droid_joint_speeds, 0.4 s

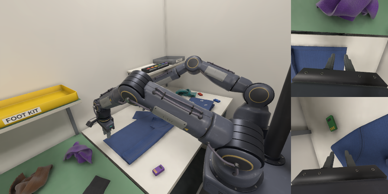R joints -9 70 11 52 -51 46 -48, 725 -57 61, 43 -2 -90, -90 4 -44, 34. L joints 10 58 2 57 -23 52 -91, 671 300 62, 21 -1 -98, 98 -4 21, 29. Torso joints 433. Base. Camera 40 578 563, 65 -65 -41, -73 -67 -9

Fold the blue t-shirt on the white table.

[0.01, 0.35, 0.12, -0.67, 0.12, 0.28, -0.35, 0.69, 0.01, 0.28, 0.01, -0.43, 0.02, 0.21, -0.07, 0.74, 0.000, 0.000, 0.000, 0.000]
